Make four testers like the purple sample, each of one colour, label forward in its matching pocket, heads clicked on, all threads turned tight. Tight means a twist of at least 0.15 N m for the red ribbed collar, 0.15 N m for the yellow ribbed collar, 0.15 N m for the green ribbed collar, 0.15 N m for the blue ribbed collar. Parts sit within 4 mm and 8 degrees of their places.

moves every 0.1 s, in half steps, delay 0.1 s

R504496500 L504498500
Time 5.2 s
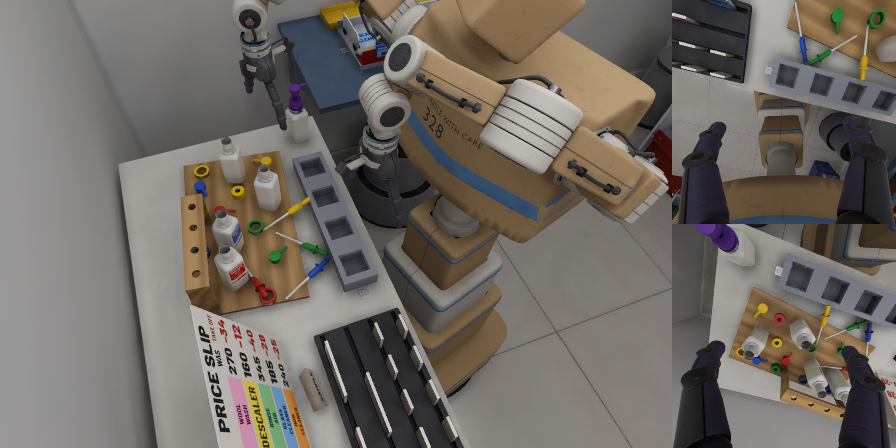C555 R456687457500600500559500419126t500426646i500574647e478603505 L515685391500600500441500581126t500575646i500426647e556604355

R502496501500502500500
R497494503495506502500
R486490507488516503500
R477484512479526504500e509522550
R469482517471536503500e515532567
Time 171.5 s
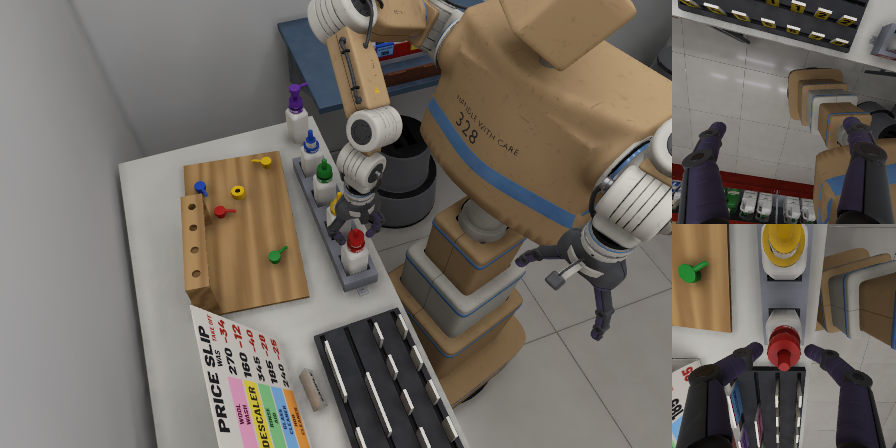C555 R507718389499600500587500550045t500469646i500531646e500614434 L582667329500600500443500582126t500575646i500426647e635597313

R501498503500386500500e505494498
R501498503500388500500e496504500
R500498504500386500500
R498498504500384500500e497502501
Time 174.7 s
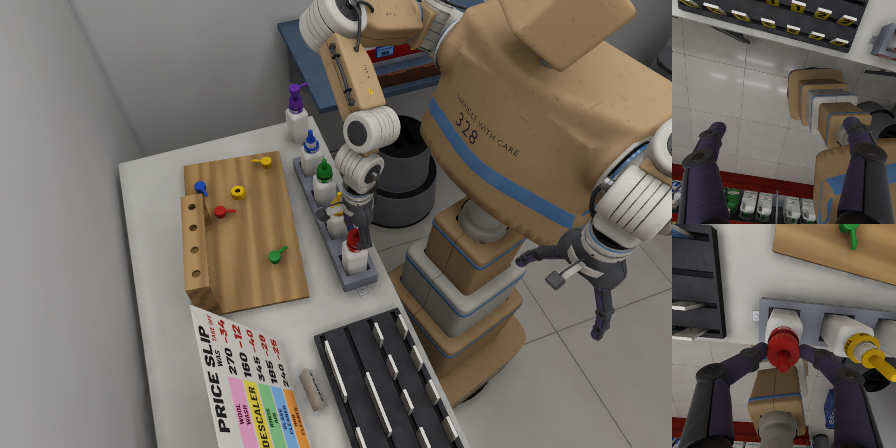C555 R507718389501600500481500598029t500476645i500522646e494621436 L582667329500600500443500582126t500575646i500426647e635597313

R501498503500614500500
R501498503500612500500
R503498503500614500500
R501498503500614500500e495516496
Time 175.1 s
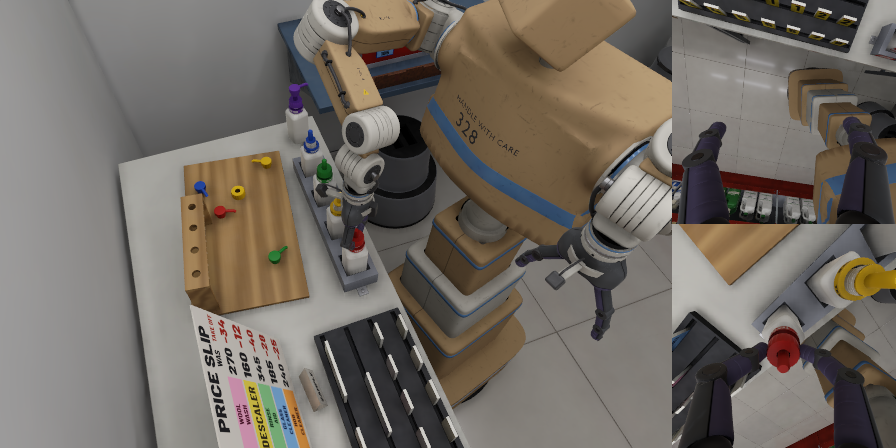C555 R507718389501600500569500573029t500476645i500522646e491626437 L582667329500600500443500582126t500575646i500426647e635597313

R502498501500614500500
R502498501500610500500e502504494
R501498503500612500500
R501498503500612500500e504500495
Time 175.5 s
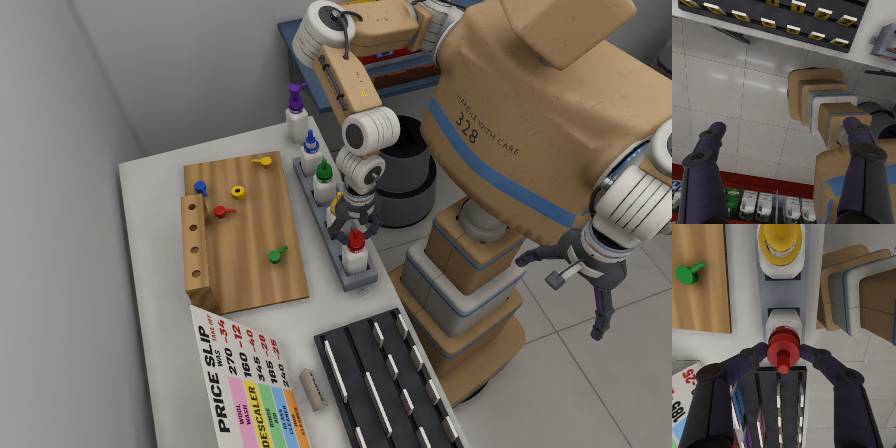C555 R507718388500600500600500499029t500476645i500522646e491628436 L582667329500600500443500582126t500575646i500426647e635597313

R501498503500614500500
R501498503500616500500e506494496
R499498502500612500500
R499498502500612500500e501500498
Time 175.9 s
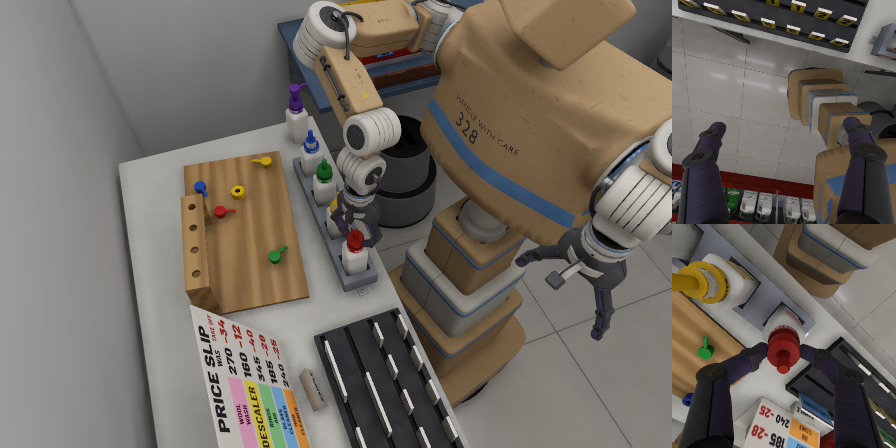C555 R507718388500600500574500432029t500476645i500522646e492628436 L582667329500600500443500582126t500575646i500426647e635597313

R501498503500614500500e501502498
R500498504500612500500e503498497
R498498504500612500500e501500498
R498498504500614500500
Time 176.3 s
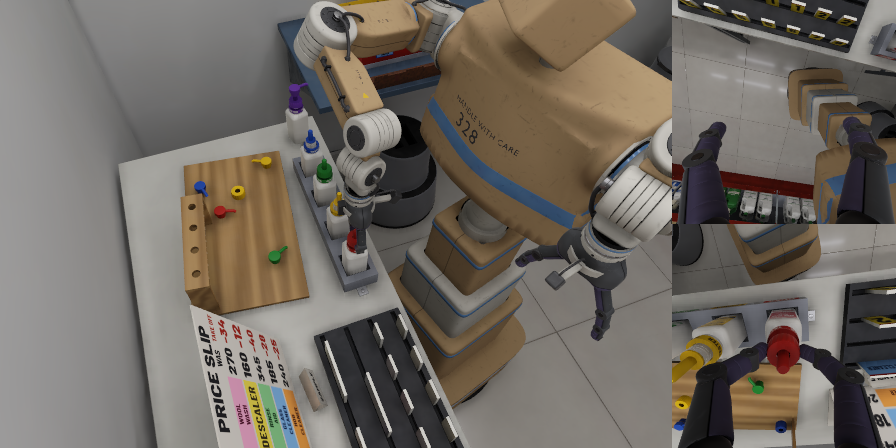C555 R507719388500600501498501400029t500476645i500522646e492628435 L582667329500600500443500582126t500575646i500426647e635597313

R501498503500604500500t500512497i500484495
R501498503500560500500t500504499i500494499
R501496503500508500500t500499500i500501500
R501498503500448500500t500497500i500503500e507484499
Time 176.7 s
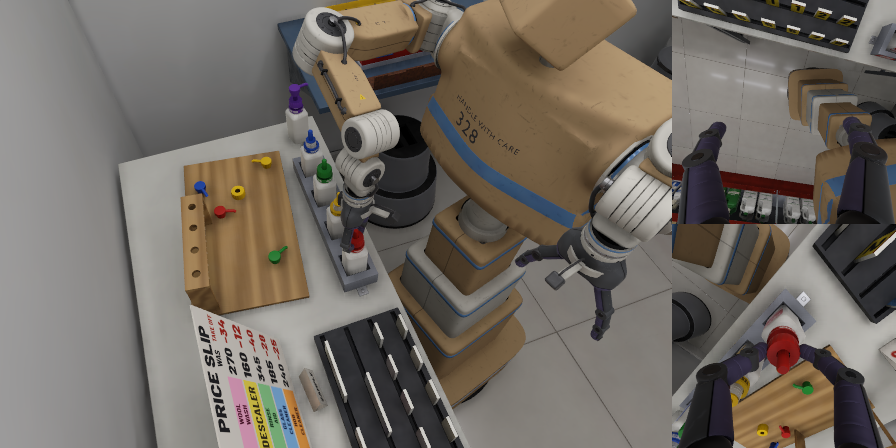C555 R507718388500600501455501411031t500475646i500523647e491630435 L582667329500600500443500582126t500575646i500426647e635597313

R501498503498404499500t500495500i500505500
R503496503498384499500t500494500i500507500
R503496503500380500500t500495500
R502498505500380500500t500498500
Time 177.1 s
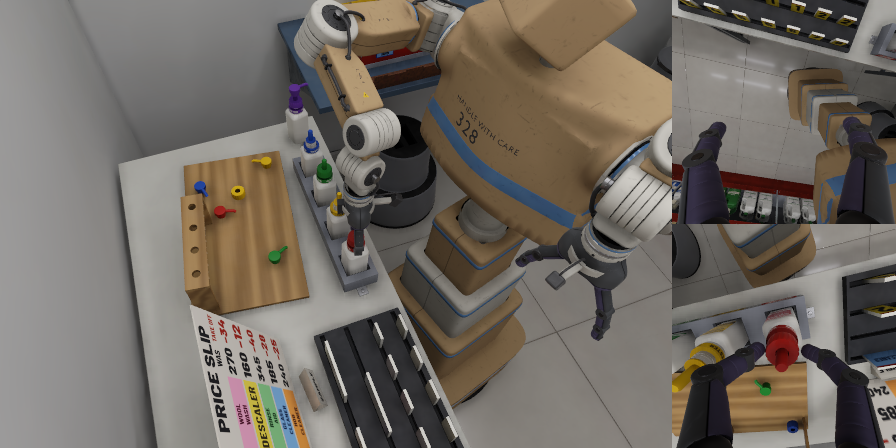C555 R507718388500600501541501409045t500468646i500530647e493626435 L582667329500600500443500582126t500575646i500426647e635597313

R500498504500380500500e514476497
R500498504500382500500
R503498503500382500500
R501496503498382499500
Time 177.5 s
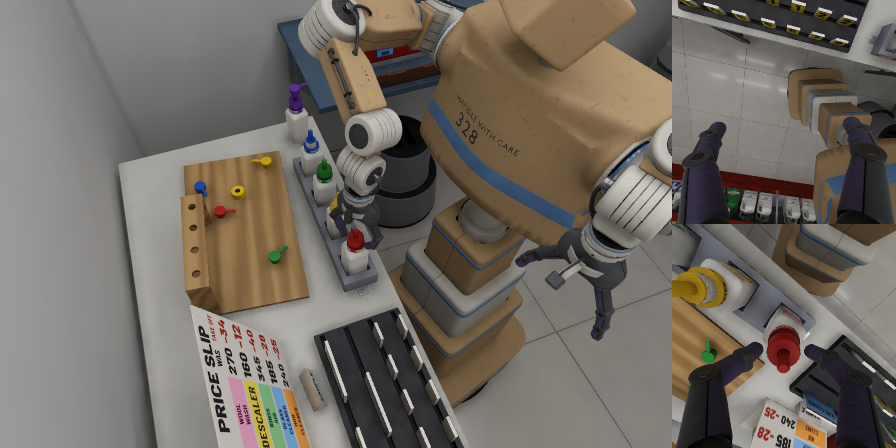C555 R507719388500600500596500472045t500469646i500531647e495621435 L582667329500600500443500582126t500575646i500426647e635597313

R500498504498380499500e514478497
R500498504500382500500
R500498504500382500500
R500496504500382500500
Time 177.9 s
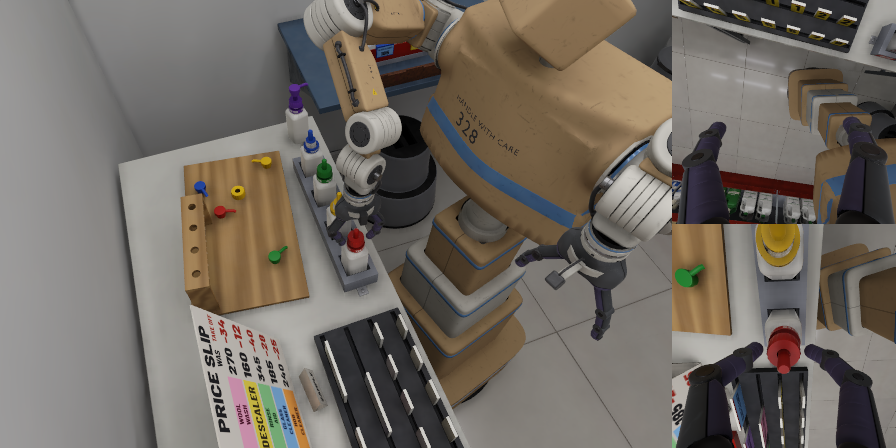C555 R507719389500600500588500547045t500469646i500531647e498617434 L582667329500600500443500582126t500575646i500426647e635597313

R500496504500382500500
R498498504498382499500
R499498502498380499500e503498499
R500498504500382500500e498504499
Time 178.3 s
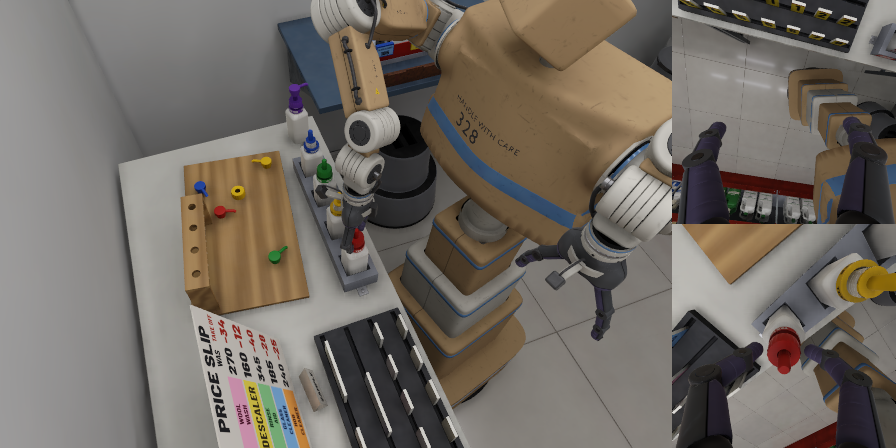C555 R507719389501600500509500600045t500469646i500531647e500614434 L582667329500600500443500582126t500575646i500426647e635597313

R500498504500384500500e496506498
R501498503500382500500e498504499
R499498502498382499500
R499498502498380499500e501502498
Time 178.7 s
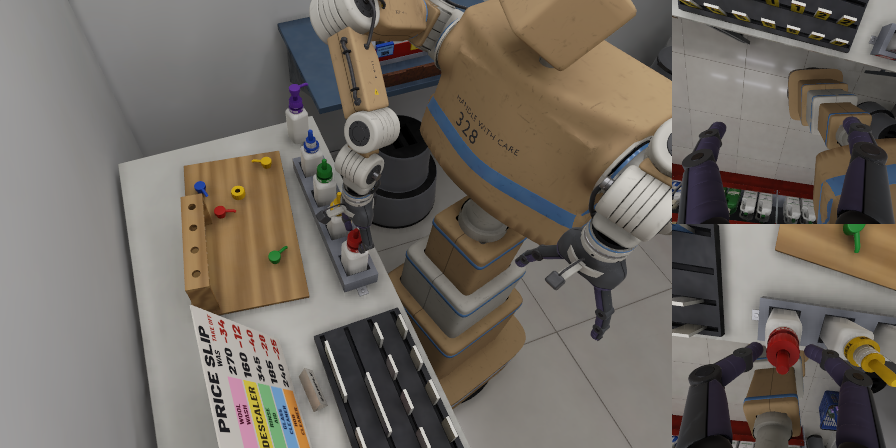C555 R507719389501600500429500571045t500469646i500531647e501614434 L582667329500600500443500582126t500575646i500426647e635597313

R501496503499382502500e502502496
R501498503499382502500e499504497
R501498503500380500500t500505500i500495500
R499498502500380500500
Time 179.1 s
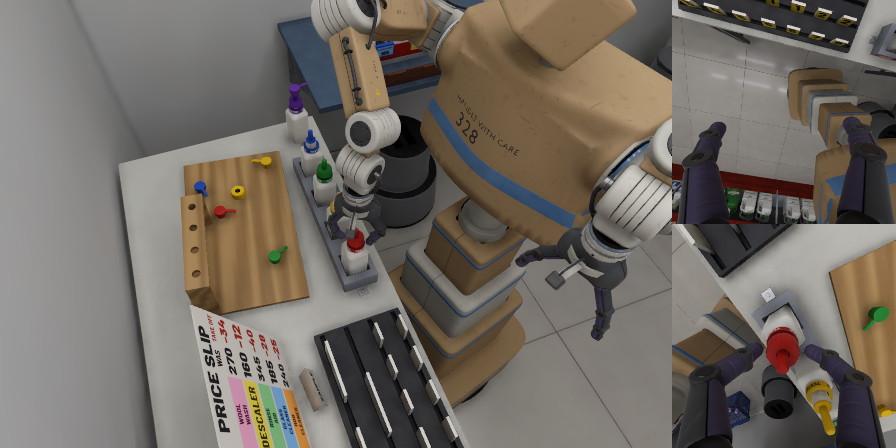C555 R507719389500600501400500491041t500471646i500529647e501614434 L582667329500600500443500582126t500575646i500426647e635597313

R499496502500392500500t500505500i500495500
R501496503500430500500t500505500i500495500
R501498503500474500500t500505500i500495500
Rt500505500i500495500
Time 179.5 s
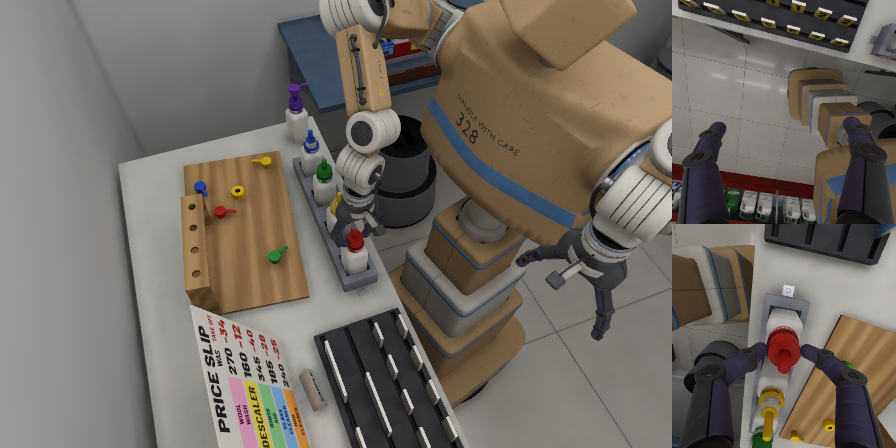C555 R507718388500600501413500451033t500475646i500525647e504612433 L582667329500600500443500582126t500575646i500426647e635597313

R501498503t500503499i500495499
R501498503500508500500t500509497i500486496
R501498503500548500500t500515494i500476491
R500498504498592499500t500519493i500471488
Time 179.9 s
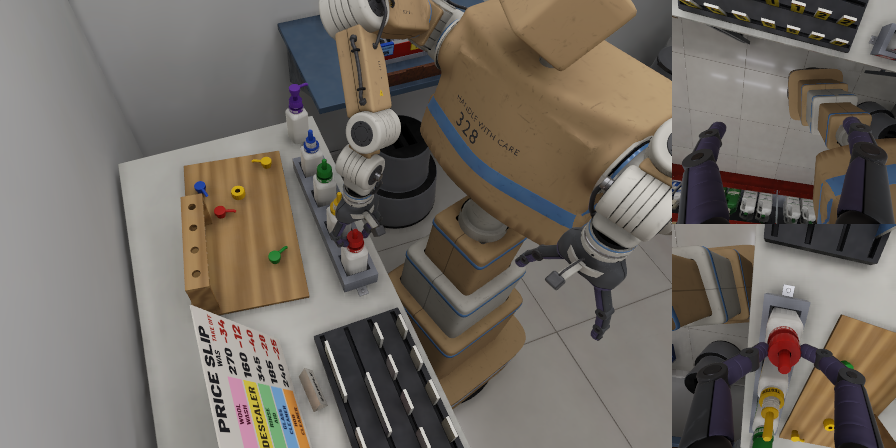C555 R507719388500600501407500464030t500477646i500523647e503612433 L582667329500600500443500582126t500575646i500426647e635597313

R500498504498612499500t500519493i500472488
R500498504500618500500t500520493i500471488
R500498504500620500500
R503498503500618500500
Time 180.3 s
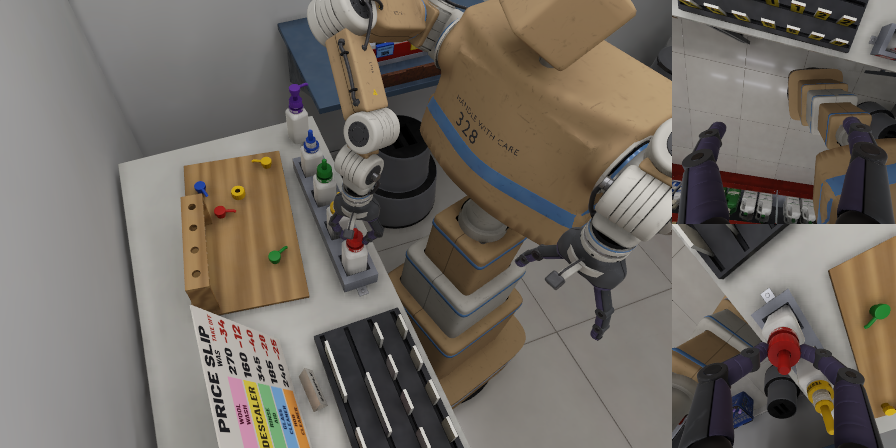C555 R506719389501600500411500546029t500477646i500523646e498617435 L582667329500600500443500582126t500575646i500426647e635597313

R503498503500620500500
R503498503500618500500e486520503
R501498503500618500500
R503498503500620500500
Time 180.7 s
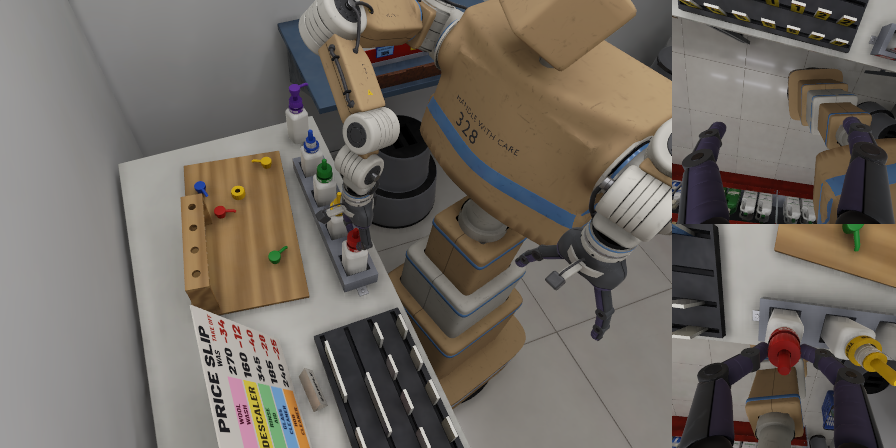C555 R507719389501600500490500599029t500477646i500523646e494621436 L582667329500600500443500582126t500575646i500426647e635597313

R501498503500616500500
R501498503500618500500
R501498503500618500500e494518498
R503498503500620500500
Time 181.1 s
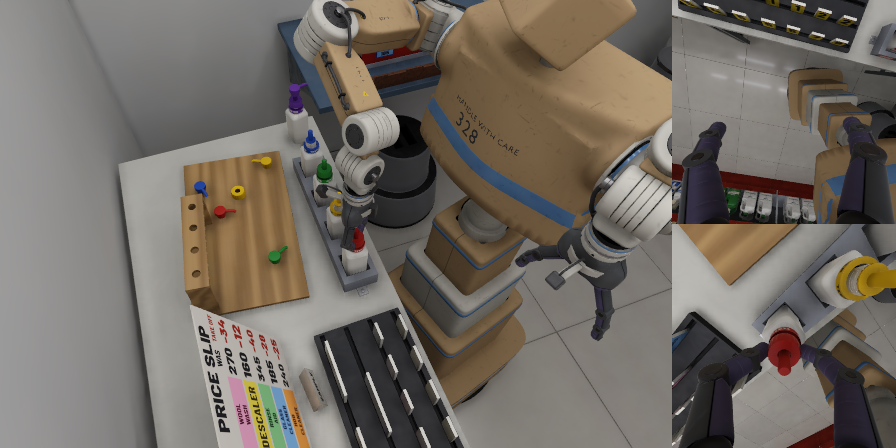C555 R507719389501600499561500579029t500477646i500523646e492626436 L582667329500600500443500582126t500575646i500426647e635597313

R501498503500620500500
R501498503500616500500e500508496
R501498503500618500500
R501498503500614500500e504498495
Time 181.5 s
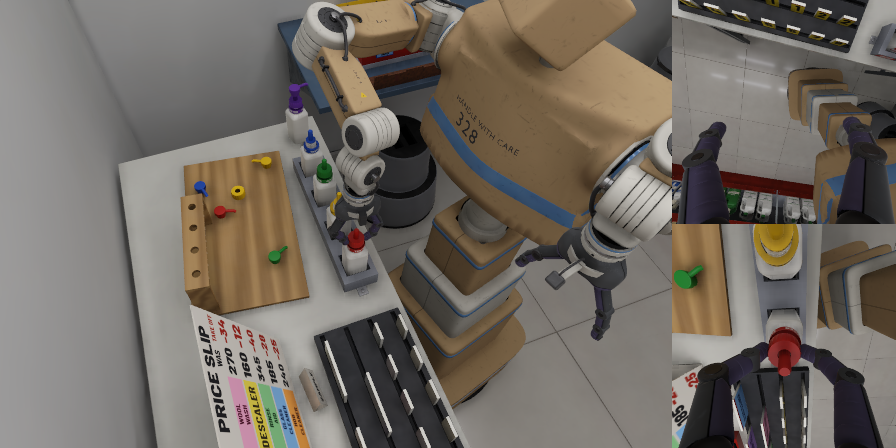C555 R507719388500600499600500492029t500477646i500523646e491629436 L582667329500600500443500582126t500575646i500426647e635597313

R501500503500590500500
R501498503500566500500
R501498503500556500500e501504498
R499498502500554500500e506494496
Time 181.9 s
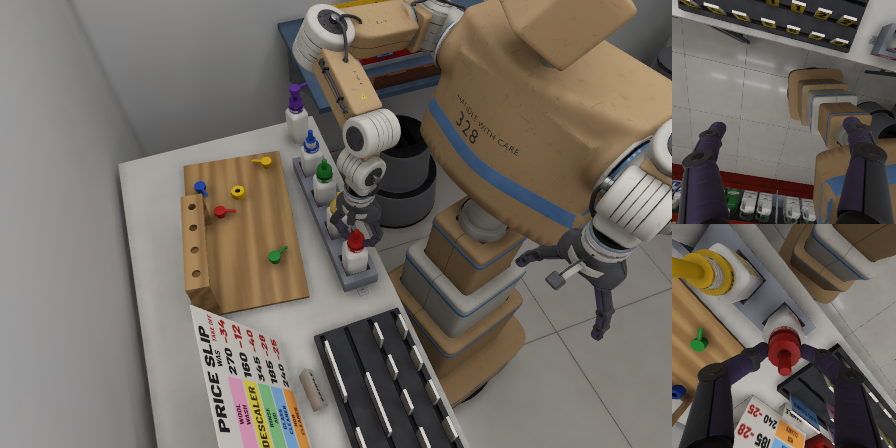C555 R507719388500600500586500450029t500477646i500523646e491629436 L582667329500600500443500582126t500575646i500426647e635597313

R501498503500552500500e506492496
R501496503500552500500
R501496503500552500500
R499498502500552500500
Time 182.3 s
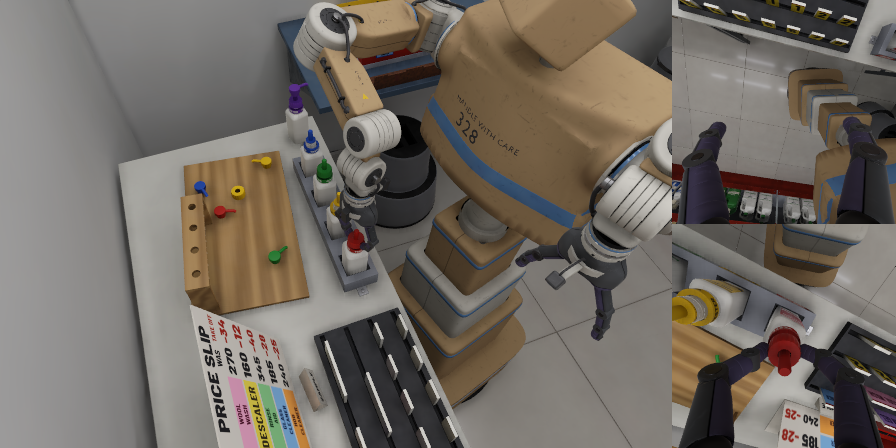C555 R507719388500600500560500420029t500477646i500523646e491629435 L582667329500600500443500582126t500575646i500426647e635597313

R501498503500552500500e503494499
R500498504500552500500
R500498504500552500500
R499496502500550500500e501502498
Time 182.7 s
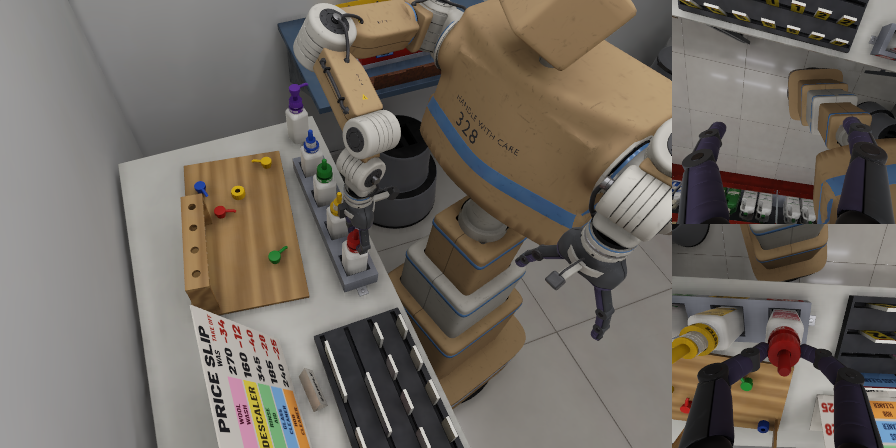C555 R507719388500600500526501403029t500477646i500523646e491629435 L582667329500600500443500582126t500575646i500426647e635597313

R501498503500498500500
hold
hold
hold
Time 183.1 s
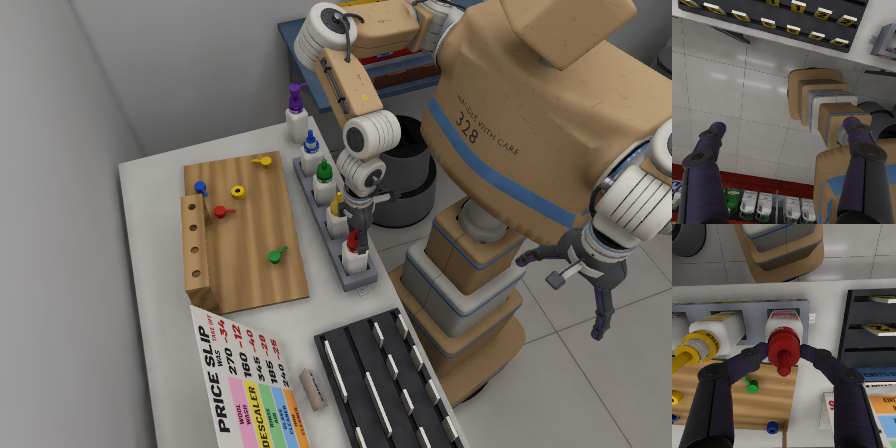C555 R507719388500600501527501404029t500477646i500523646e492628435 L582667329500600500443500582126t500575646i500426647e635597313

hold
Rt500518493i500474490
Rt500508497i500488496
Rt500499500i500501500
Rt500497500i500502500
Rt500496500i500504500
Rt500492500i500508500
Rt500493500i500508500
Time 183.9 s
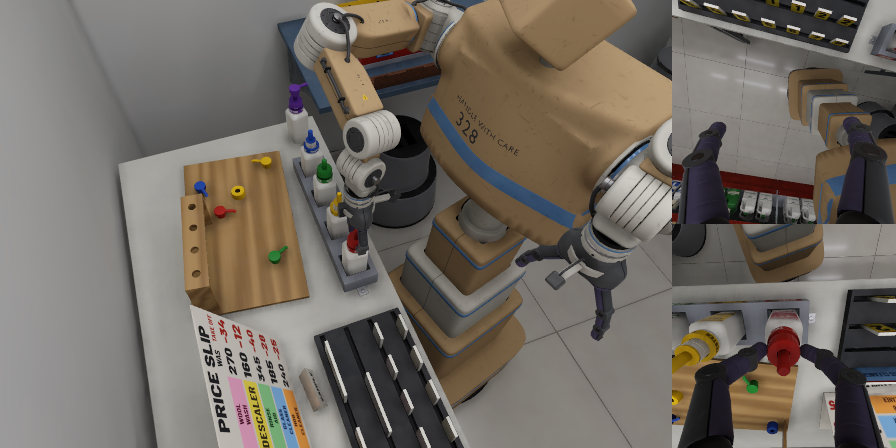C555 R507719388500600501527501404036t500473646i500526647e492628435 L582667329500600500443500582126t500575646i500426647e635597313

Rt500496500i500505500
hold
hold
R500480504
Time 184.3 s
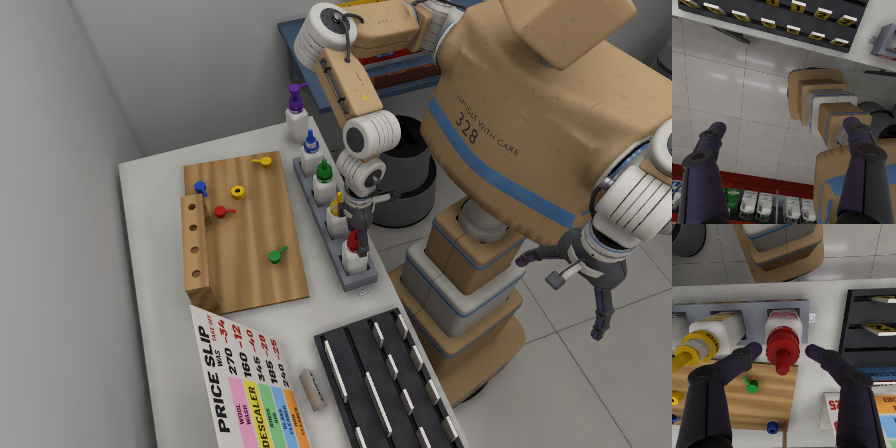C555 R507719388500600501527501404048t500467646i500532647e492628435 L582667329500600500443500582126t500575646i500426647e635597313

R496460505500498500500t500498500i500503500e507466509
R477448508500492500500e505456519
R451446514500482500500t500498500
R414464522500468500500
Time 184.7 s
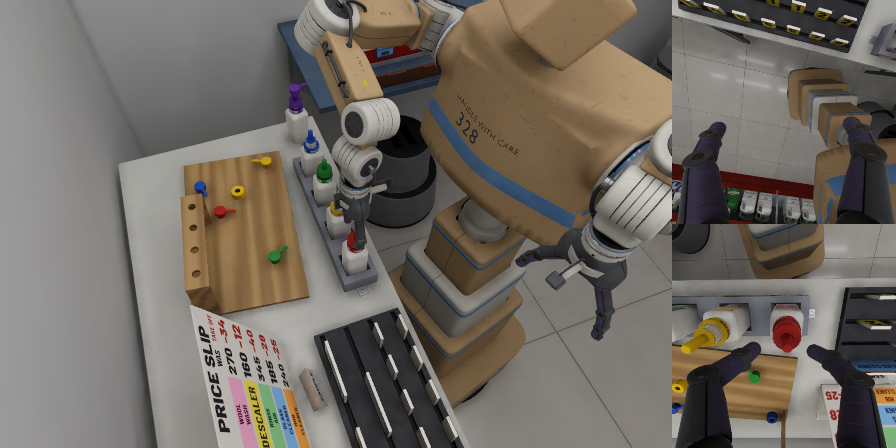C555 R502710389500600501533501406052t500466646i500534647e492620439 L582667329500600500443500582126t500575646i500426647e635597313

R388484528500458500500
R376496536498454499500
R376498545500454500500
R384498552499454502500
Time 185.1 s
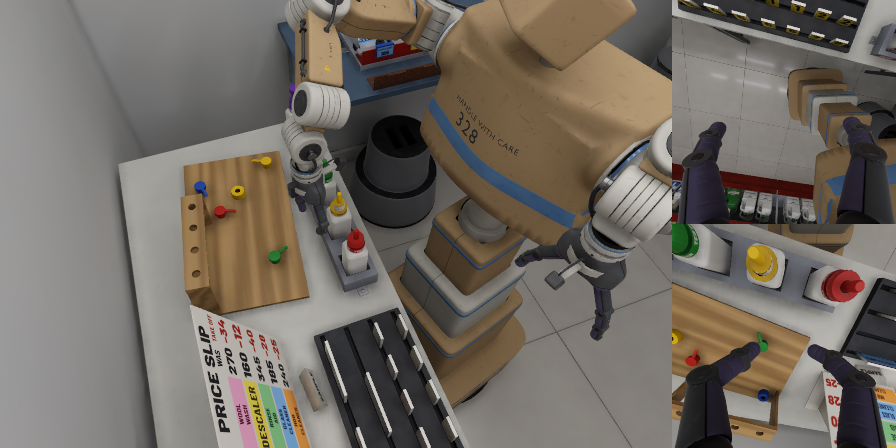C555 R476708396501600500561500421052t500465646i500534647e487619447 L582667329500600500443500582126t500575646i500426647e635597313

R393496556499454502500
R416498553499462502500e482516523
R439498546499472502500e484518517
R442504549501472503500e484522517
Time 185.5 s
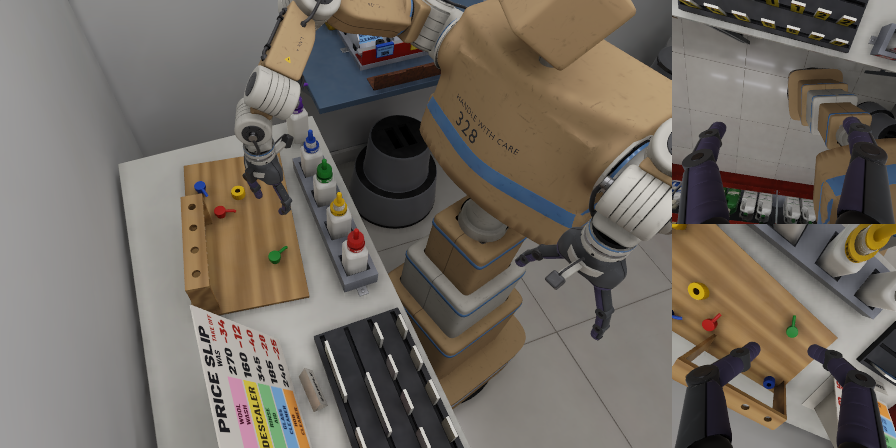C555 R457708407501600500581499441052t500465646i500534647e484621454 L582667329500600500443500582126t500575646i500426647e635597313

R436512557501466503500e483524519
R431530575500458500500e477534527
R430548587500452500500e474546535
R436566592499450502500e473556543
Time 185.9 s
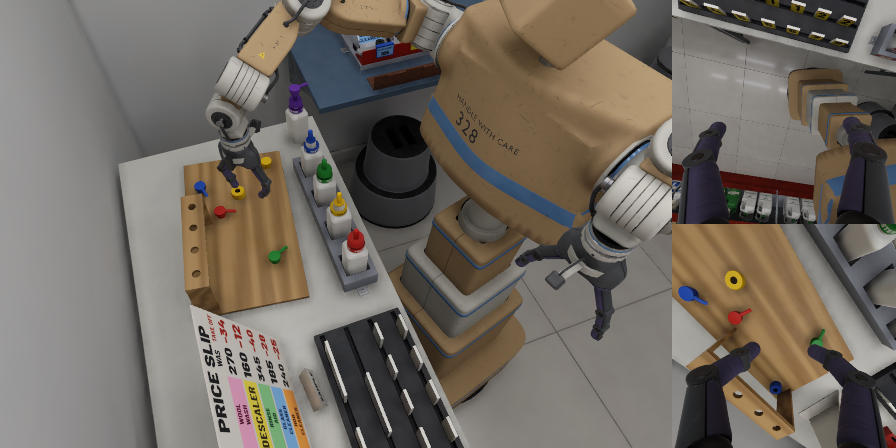C555 R443715422501600500594499467052t500465646i500534647e479628460 L582667329500600500443500582126t500575646i500426647e635597313

R450578592499450502500e475566544
R462580584499452502500e478570541
R470576574499458502500e487564531
R479560559501468503500e491550520
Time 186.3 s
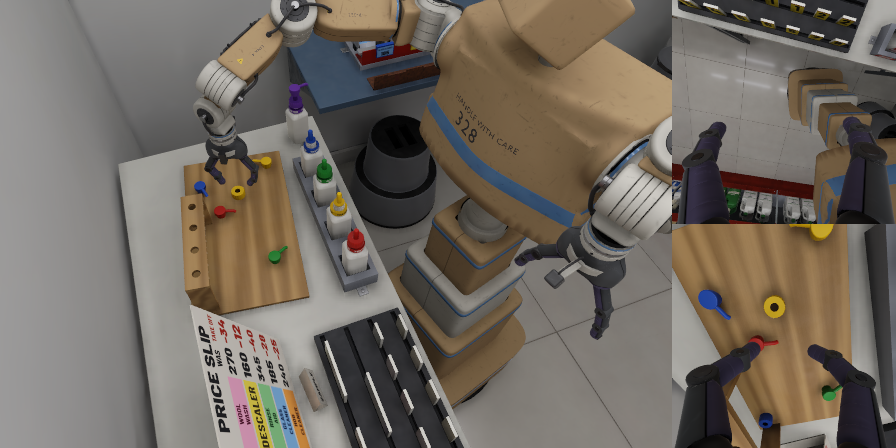C555 R433732440501600499600499500052t500465646i500534647e474642470 L582667330500600500443500582126t500575646i500426647e635597313

R488538538501478503500e496534509
R496514515e498518499
hold
hold
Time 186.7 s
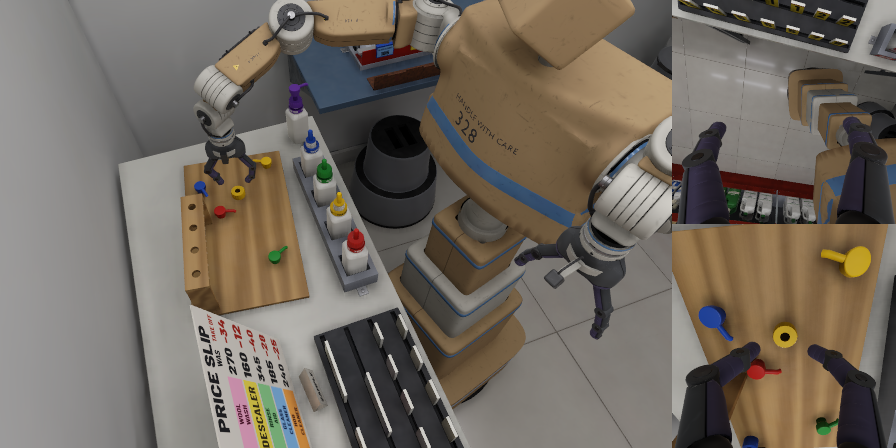C555 R431738445500600500599500510052t500465646i500534647e474646471 L582667330500600500443500582126t500575646i500426647e635597313

R504494500500500500500
hold
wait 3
R504496500
R507496499
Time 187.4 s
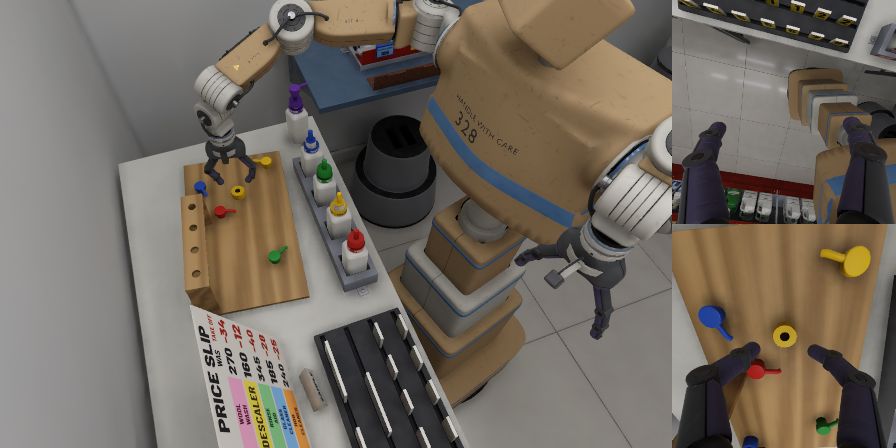C555 R431737444501600500599500510052t500465646i500534647e474646471 L582667330500600500443500582126t500575646i500426647e635597313

hold
hold
hold
R504508502
R504522502t500505500i500495500
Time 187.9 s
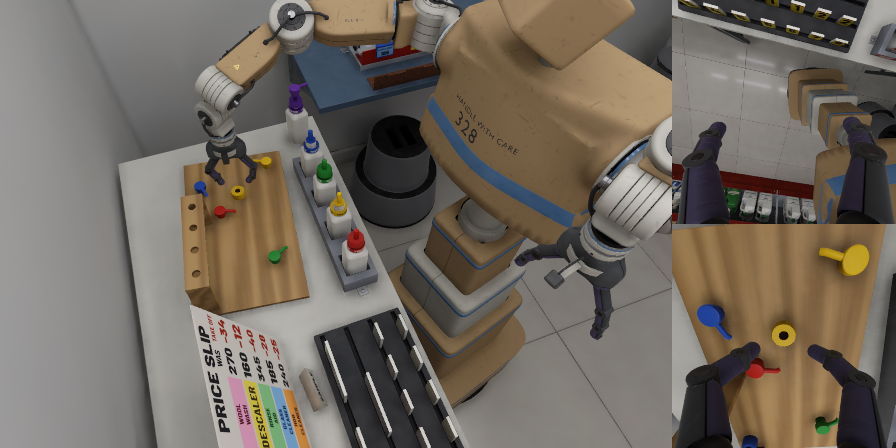C555 R431737444500600500599500510052t500465646i500534647e474647472 L582667330500600500443500582126t500575646i500426647e635597313

R503538503
R503550503499500502500t500505500i500495500
R504542502t500505500i500495500
R504528500t500505500i500495500
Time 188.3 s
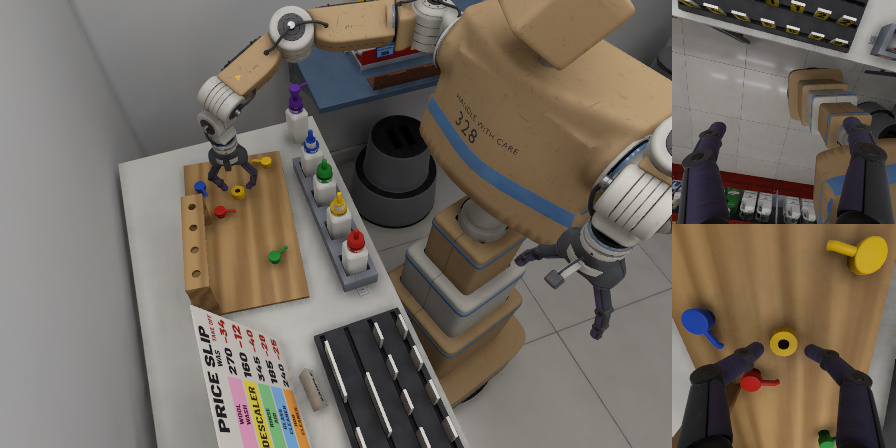C555 R431747444500600500599500510043t500470646i500530647e474653470 L582667330500600500443500582126t500575646i500426647e635597313

R502510501t500505500i500495500
Rt500505500i500495500
Rt500505500i500495500
Rt500501500i500499500
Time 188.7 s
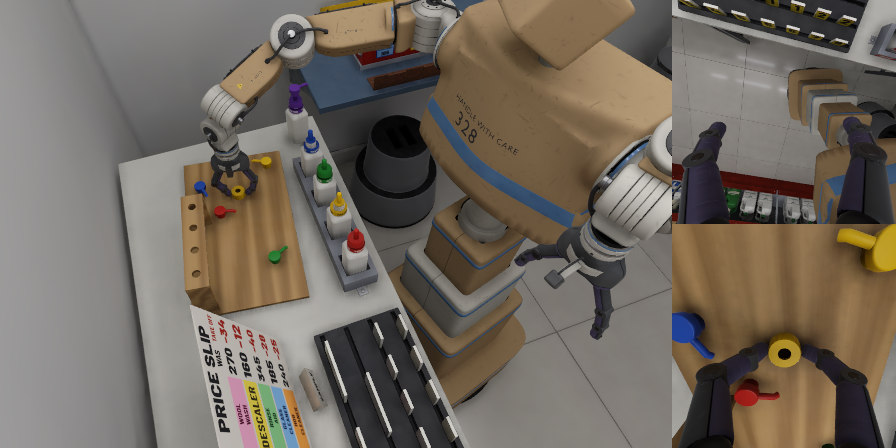C555 R431750444500600500599500510033t500476646i500525647e474654470 L582667330500600500443500582126t500575646i500426647e635597313

Rt500506498i500490497
Rt500511496i500482494
Rt500516494i500476491
Ri500478492
R504494502i500477492
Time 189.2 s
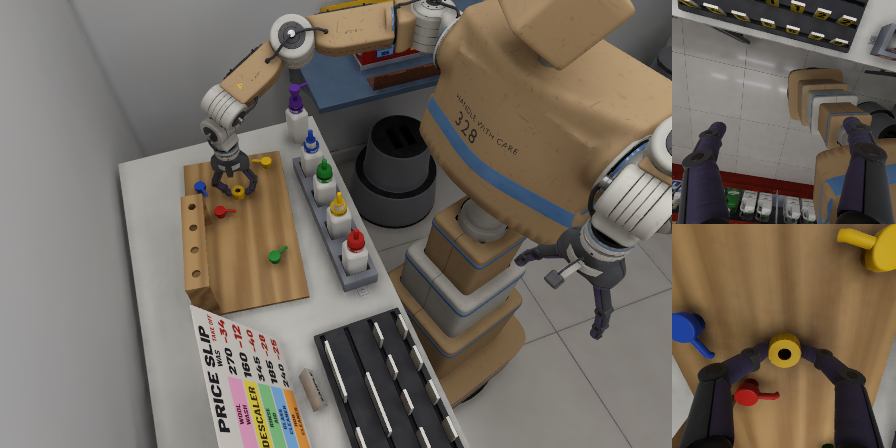C555 R431749444500600500599500510029t500478646i500523646e474654470 L582667330500600500443500582126t500575646i500426647e635597313

R504478500500498500500t500515495
R507458499500492500500
R523430492500466500500
R541408485500436500500
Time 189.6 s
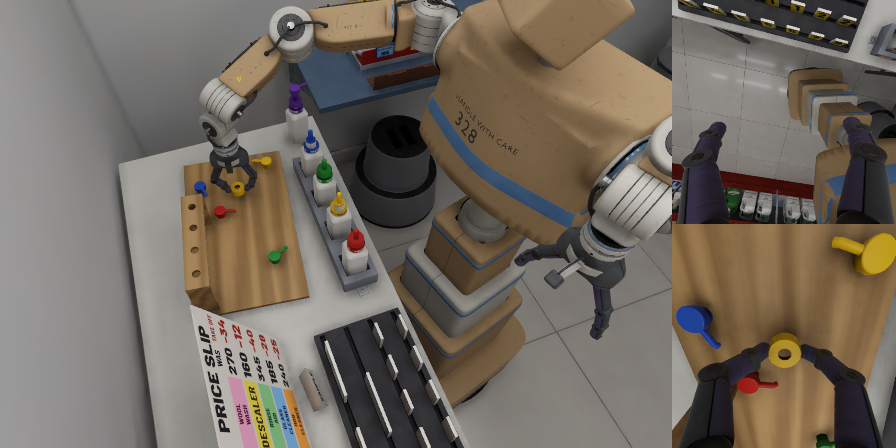C555 R433741443500600500598500521029t500478646i500523646e474647473 L582667330500600500443500582126t500575646i500426647e635597313

R556404476500410500500
R565406471500392500500
R569410471503384499500
R569412471503384499500e519426495
